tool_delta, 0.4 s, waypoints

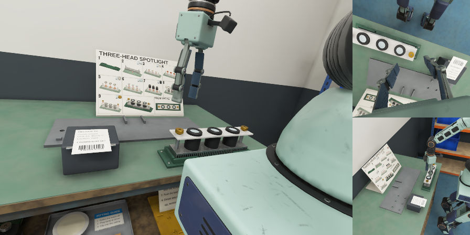R 41 88 459, 0 100 0, -53 0 -85, 76. Base. Camera 291, 5 33 94, 99 -15 0

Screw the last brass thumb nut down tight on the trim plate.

R500500474500501500504 B500500500
